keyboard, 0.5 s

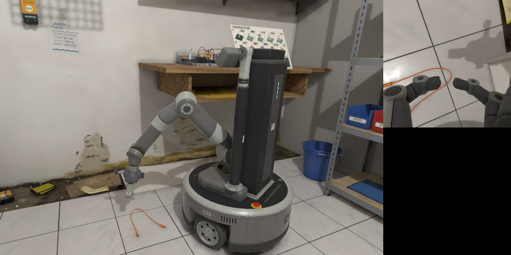R -337 785 1302, -20 97 14, -7 -16 98, 22, tips 0 -24 158, 30 125 156, 0 21 160, -30 125 157. Base. Camera 928, 1 28 96, 100 -3 0

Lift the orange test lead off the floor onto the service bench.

> d22 f79 w39 k3 q23 l11
